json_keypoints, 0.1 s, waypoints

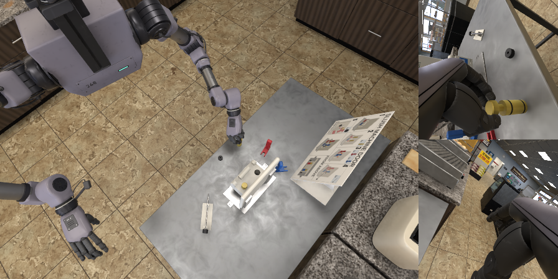R 499 -300 1164, 34 0 -94, 94 0 34, 96, tips 15 -12 123, 26 105 124, 5 106 125, -16 106 122, -40 102 103. L 370 376 920, 41 29 -87, -56 83 1, 22, tips 15 -25 125, 22 -63 125, 5 -61 126, -11 -40 66, -27 -37 60. Base. Camera 763 52 2010, -39 16 -91, 52 85 -7
{"right": {"points": [458.4, -299.8, 1277.2, 444.6, -300.1, 1144.7, 553.7, -300.4, 1184.1], "thumb": [15.1, -12.1, 123.0], "index": [25.9, 105.5, 124.4], "middle": [5.0, 106.4, 125.3], "ring": [-16.1, 106.2, 121.7], "little": [-39.7, 102.1, 103.2]}, "left": {"points": [321.2, 341.7, 1024.1, 358.5, 393.3, 920.3, 382.0, 358.9, 920.0], "thumb": [14.7, -25.5, 124.6], "index": [21.9, -62.7, 125.3], "middle": [5.0, -61.5, 125.7], "ring": [-11.3, -40.3, 66.2], "little": [-27.0, -37.5, 59.6]}, "base": [0.0, 0.0, 0.000]}

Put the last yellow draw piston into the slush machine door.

{"right": {"points": [458.9, -297.7, 1277.7, 444.6, -300.1, 1145.2, 553.9, -299.6, 1184.2], "thumb": [15.0, -12.0, 123.1], "index": [25.9, 105.4, 124.4], "middle": [5.0, 106.3, 125.3], "ring": [-16.1, 106.2, 121.8], "little": [-39.7, 102.0, 103.2]}, "left": {"points": [320.4, 342.0, 1024.5, 362.9, 386.6, 920.7, 376.7, 366.3, 920.6], "thumb": [15.7, -38.7, 121.6], "index": [20.9, -55.8, 123.8], "middle": [5.0, -57.5, 123.6], "ring": [-11.3, -40.3, 63.2], "little": [-27.0, -37.5, 56.6]}, "base": [-0.1, 0.2, -0.001]}
